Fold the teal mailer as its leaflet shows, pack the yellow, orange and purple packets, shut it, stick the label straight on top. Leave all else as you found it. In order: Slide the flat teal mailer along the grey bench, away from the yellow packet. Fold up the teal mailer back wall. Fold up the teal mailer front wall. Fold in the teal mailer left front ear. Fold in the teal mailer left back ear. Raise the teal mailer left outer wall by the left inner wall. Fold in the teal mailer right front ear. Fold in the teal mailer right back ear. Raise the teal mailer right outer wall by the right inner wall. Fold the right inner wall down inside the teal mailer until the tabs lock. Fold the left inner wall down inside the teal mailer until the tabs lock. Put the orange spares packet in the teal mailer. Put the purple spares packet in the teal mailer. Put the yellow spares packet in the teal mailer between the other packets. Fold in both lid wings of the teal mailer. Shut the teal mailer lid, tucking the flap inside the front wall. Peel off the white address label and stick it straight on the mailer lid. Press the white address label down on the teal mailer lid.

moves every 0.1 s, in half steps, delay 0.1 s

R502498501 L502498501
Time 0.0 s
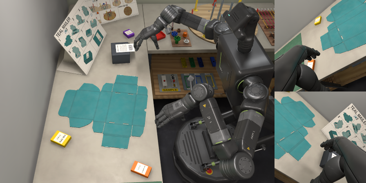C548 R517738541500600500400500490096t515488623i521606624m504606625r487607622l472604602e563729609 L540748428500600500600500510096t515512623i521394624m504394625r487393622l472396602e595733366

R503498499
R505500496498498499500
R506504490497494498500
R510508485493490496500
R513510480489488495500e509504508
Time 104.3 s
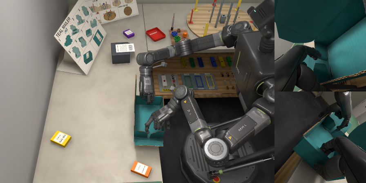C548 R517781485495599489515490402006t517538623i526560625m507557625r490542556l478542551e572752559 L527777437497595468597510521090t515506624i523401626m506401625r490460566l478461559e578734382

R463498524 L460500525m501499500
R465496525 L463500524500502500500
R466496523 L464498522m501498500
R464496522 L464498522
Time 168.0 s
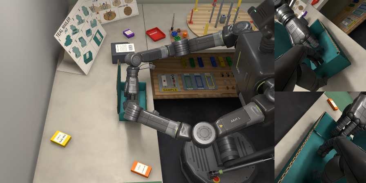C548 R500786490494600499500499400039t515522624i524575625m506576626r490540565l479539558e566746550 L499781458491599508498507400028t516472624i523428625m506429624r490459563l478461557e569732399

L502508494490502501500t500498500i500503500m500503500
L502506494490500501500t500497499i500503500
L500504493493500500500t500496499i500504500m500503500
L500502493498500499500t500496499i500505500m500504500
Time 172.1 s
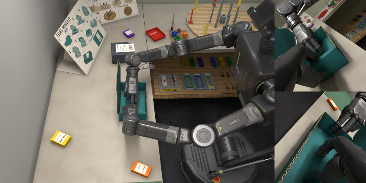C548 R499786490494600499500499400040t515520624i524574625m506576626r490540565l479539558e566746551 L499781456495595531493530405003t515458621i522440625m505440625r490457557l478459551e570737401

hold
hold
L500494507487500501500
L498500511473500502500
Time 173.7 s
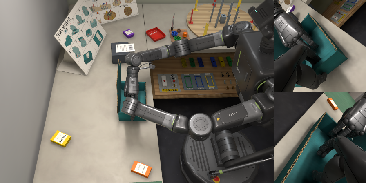C548 R500786490494600499500499400040t515520624i523574625m506576626r490540565l479539558e566746550 L498783458492600495492494401011t516465623i522438624m505439623r490457555l478459551e566729406

Lt499510501i501492501m501492502r500502507
Lt498512501i501495501l501502505
Lt499509501r500503509l501501504
Lt500503501i501500500r499501512
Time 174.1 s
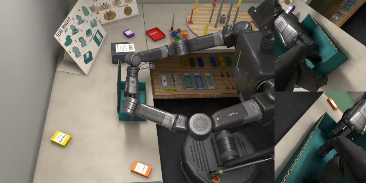C548 R500786490494600499500499400040t515520624i523574625m506576626r490540565l479539558e566746550 L498783459491599495492494401029t515476624i523431625m506432625r491459558l478461555e566729406

L503510495i501500500r499500512l500500502
L502504494m501499500r499499512
L502500497r499498511l500500502
L501498498r500498509
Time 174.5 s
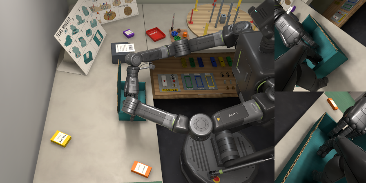C548 R500786490494600499500499400040t515520624i523574625m506576626r490540565l479539558e566746550 L498781458491599495492494400030t515476625i524431625m506431625r490461567l478461557e566728405

Ll501500502
L501504498r500499505
hold
Lr500500503l500500501
Lr500500502
Lr500500501
hold
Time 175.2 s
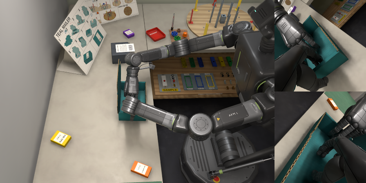C548 R500786490494600499500499400040t515520624i523574625m506576626r490540565l479539558e566746550 L498781458492600495492494400030t515476625i524431625m507431625r490460571l479461560e566728405

L501494498499500497500r500499501
L500470500502500494500r500499500
L497448501504500493500
L496438502504500493500r500501497
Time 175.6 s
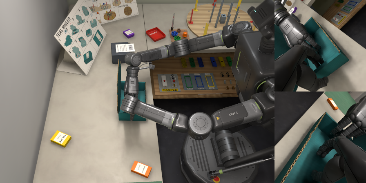C548 R499786490494600499500499400040t515520624i524574625m506576626r490540565l479539558e566746550 L498776458495600496492496400030t515476625i524431625m507431625r490460571l479461560e565725406

L498450489505500492500r500501496
L498472470505500492500r500500498
L499494464504500493500r500500498
L501508477
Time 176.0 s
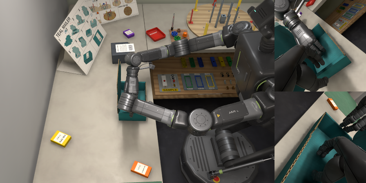C548 R500786490494600499500499400040t515520624i523574625m506576626r490540565l479539558e566746550 L497769454500600500491500400030t515476625i524431625m507431625r490460568l479461560e564722407

L500516493r500500498
L501520498
L501520498i500499500r500499499
L500528496
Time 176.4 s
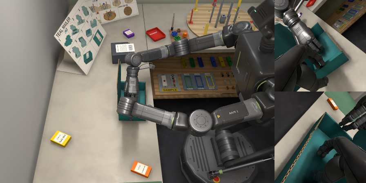C548 R500786490494600499500499400040t515520624i523574625m506576626r490540565l479539558e566746550 L497771453500600501491501400029t515476625i524432625m507432625r490460566l479461560e565723407

L499536494
L500544493i500497501
L500546493
Li500496502m499497502
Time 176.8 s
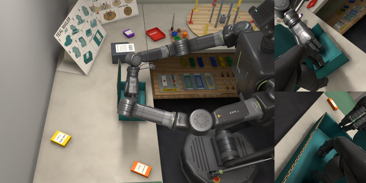C548 R500786490493600499500499400040t514521624i523574625m506576626r490540565l479539558e566746550 L498771453500600503491503400028t515476625i524433624m507433624r490460566l479461560e564724408

L499534490i500495503
L499514490i500494503m500496503
L498494492493498500500i500494503m500495503
L498476496e500480488
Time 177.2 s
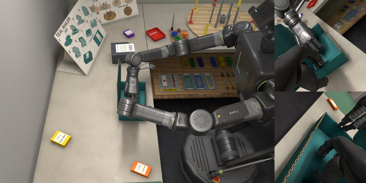C548 R500786490494600499500499400040t515520624i523574625m506576626r490540565l479539558e566746550 L497770452500600502492502400031t515476625i523430626m506429626r490460566l479461560e565723407

L500468500i500497501
L502474501i500502499m500502499
Li500503499
hold
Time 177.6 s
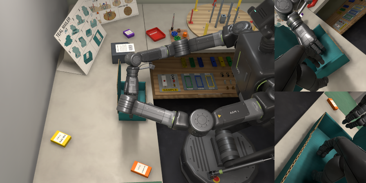C548 R500786490494600499500499400040t515520624i524574625m506576626r490540565l479539558e566746550 L497766452500600500492500400031t515476625i523430626m506430626r490460566l479461560e565720405

Li500501499m500501499
hold
hold
hold
L503500499
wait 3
